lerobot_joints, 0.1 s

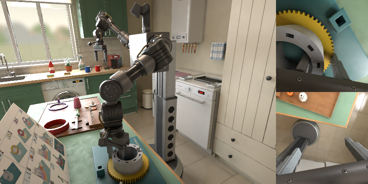R joints -38 146 61 137 -61 31 160, 372 -228 345, 0 0 -100, 50 -87 0, 110. L joints 87 61 -118 65 -60 11 -45, 487 619 34, 1 0 -100, 61 -79 0, 44. Torso joints 845. Base. Camera 586 1148 482, -35 -89 -31, -93 37 -4
{"right_j1.pos": -37.9, "right_j2.pos": 145.9, "right_j3.pos": 61.2, "right_j4.pos": 136.7, "right_j5.pos": -61.1, "right_j6.pos": 30.9, "right_j7.pos": 159.6, "right_grip.pos": 100, "left_j1.pos": 86.7, "left_j2.pos": 61.1, "left_j3.pos": -118.2, "left_j4.pos": 65.0, "left_j5.pos": -60.4, "left_j6.pos": 11.2, "left_j7.pos": -45.1, "left_grip.pos": 40, "t1.pos": 844.5, "forward.pos": 0.0, "left.pos": 0.0, "turn_left.pos": 0.0}

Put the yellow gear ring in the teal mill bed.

{"right_j1.pos": -37.8, "right_j2.pos": 145.8, "right_j3.pos": 61.2, "right_j4.pos": 136.7, "right_j5.pos": -61.1, "right_j6.pos": 30.9, "right_j7.pos": 159.6, "right_grip.pos": 100, "left_j1.pos": 88.2, "left_j2.pos": 60.9, "left_j3.pos": -120.1, "left_j4.pos": 65.8, "left_j5.pos": -60.2, "left_j6.pos": 11.5, "left_j7.pos": -44.1, "left_grip.pos": 44, "t1.pos": 844.6, "forward.pos": 0.0, "left.pos": 0.0, "turn_left.pos": 0.0}
